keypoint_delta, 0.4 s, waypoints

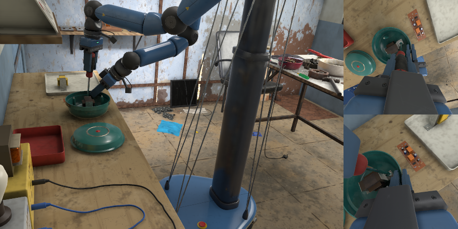R -300 494 1256, -71 71 3, 6 2 100, 11. L -305 368 1217, -10 100 -2, 31 4 95, 30. Base. Camera 1350, 3 41 91, 100 -8 0

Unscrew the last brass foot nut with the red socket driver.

R499500499502500513501499492 L479502496506499475526503531 B500500500
